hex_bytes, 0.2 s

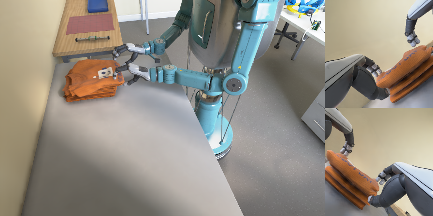R -214 572 888, -74 59 -32, -56 -81 -18, 45, tips 15 17 124, 21 77 126, 4 77 125. L -187 572 736, -81 59 -5, 58 81 8, 46, tips 15 -16 124, 21 -77 125, 4 -77 125. Base. Camera 652, 0 72 70, 100 0 0

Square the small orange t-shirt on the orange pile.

80082A8498008008008658008008008008008008008008007ED7E48358017F27F784D800800800800800800800800800800800800
